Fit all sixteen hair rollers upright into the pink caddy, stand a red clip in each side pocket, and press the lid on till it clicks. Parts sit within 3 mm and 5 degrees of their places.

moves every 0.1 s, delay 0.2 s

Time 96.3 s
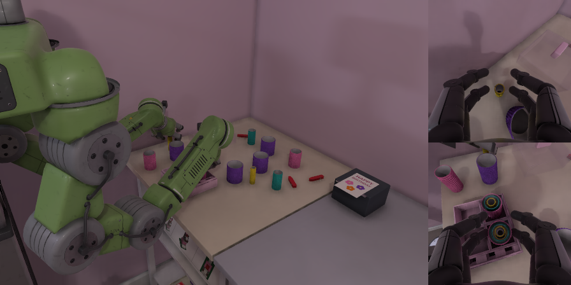C528 R486645482478577560594500535039t518472646i518527647m482528647r482472646e456623387 L455646538513567573598500482037t518526647i518473647m482474647r482526647e387629452

Rm500507500r500493500 Lt500494500i500506500m500506500r500494500
Rm500505501r500495501 Lt500498499i500502499m500502499r500498499
Rr500496501 Lt500495498i500509497m500509497r500493497
Lt500498500i500502500m500502500r500497500
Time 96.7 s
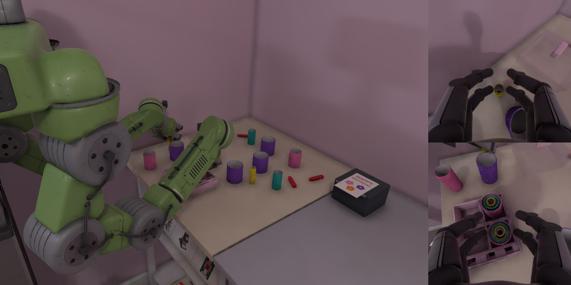C528 R486645482478577560594500535057t518464646i518536647m482535646r482466646e456623387 L455646538513567573598500482020t518518647i518482647m482482647r482519647e387629452

Lt500496499i500504499m500505499r500495499
Lt500494498i500508497m500510496r500489496
Lt500501501i500498501m500501500r500498500
R499495499e502502502 L499494499e500499500
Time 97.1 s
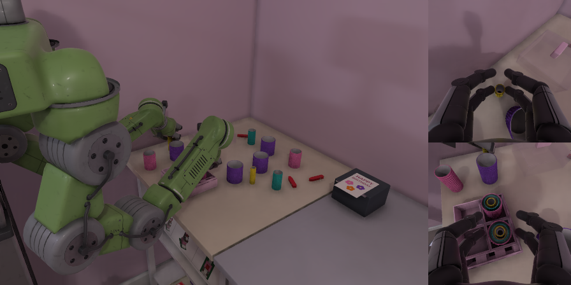C528 R486645482478577560594500535057t518464646i518537647m482537647r482463646e456623387 L455646538513567573598500482011t518514646i518487646m482484647r482517646e387629452

R499488499 L499485499m500500501
R503479499500501500500 L500472498
R510470499500504500500 L501458497r500497500
R522471497500509500500 L503456487500504500500m500502499
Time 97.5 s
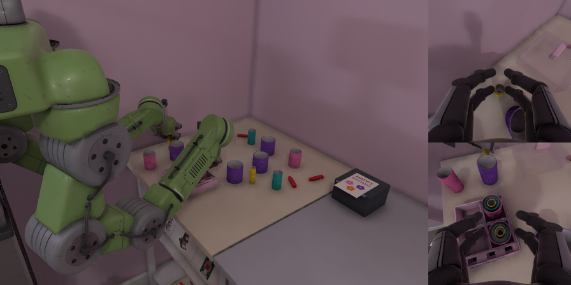C528 R486642482478576561594500534057t518464646i518537647m482537647r482463646e457623388 L455642538513567573598500482015t518515647i518485647m482483647r482517647e388627452

R535482496500514500500 L507464471500510500500
R543494495500517500500 L511478458500514500500r500497499
R546498494500518500500 L514489451500516500500
R547499494500519499500 L515497449500517500500m500503499
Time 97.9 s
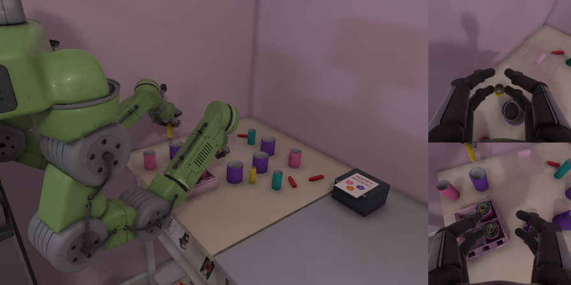C528 R497633482487577563598500520057t518464646i518537647m482537647r482463646e460619390 L457626531520567572596500474015t518515647i518484647m482483647r482517648e387624451

R547499495500519499500 L515500448500518500500
R547500495500519499500 L514501448499518500500r500497499
R546500494500519499500 L514501449499518500500r500497498
R546500494500519499500 L514501449499518500500m500504499
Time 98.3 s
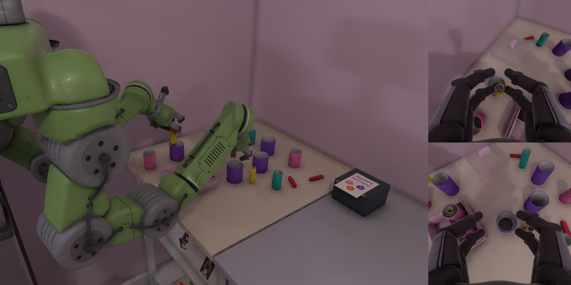C528 R516633480503577564600501495057t518464646i518537647m482537647r482463646e465618391 L464625510536566566587500451015t518515647i518484647m482483647r482516647e378624449

R546500495500519499500 L514501448500518500500
R547500495500519499500 L515502448500518500500
R546500494500519499500 L515505449499518500500r500496499
R539504495500516499500 L512511456499516501500
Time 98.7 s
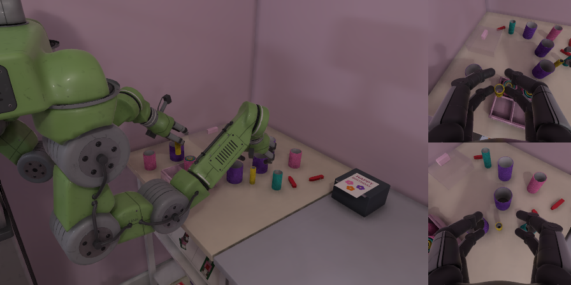C528 R539633477521577560594501466057t518464646i518537647m482537647r482463646e472616394 L471625486553566553571501429015t518515647i518484647m482484647r482516646e373624450

R527509496500512499500 L508519469499511500500
R514511498500507499500 L504521483499506500500
R504509499 L501515493m500504499
R500505500 L499507498500501500500
